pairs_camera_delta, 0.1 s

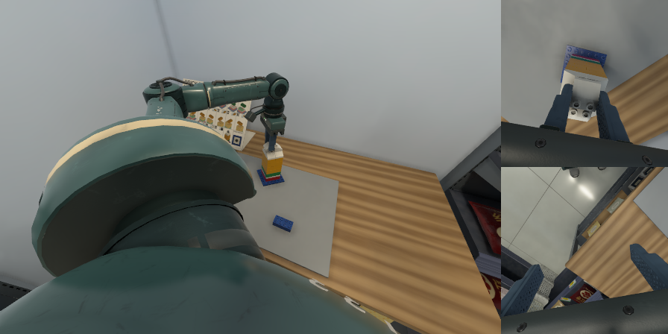R 326 144 117, 0 73 69, -50 -60 63, 110. L 71 -84 656, -1 73 68, -27 -66 70, 30. Base. Head 60 43. Camera 573, 0 -73 -69

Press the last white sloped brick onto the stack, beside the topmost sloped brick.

R: position x=+0 y=+0 z=+0 | L: position x=+2 y=+1 z=+1 grip=-30 | base forward=+0 left=+0 turn_left=+0.0 | head pan=-0.1 tilt=+0.0
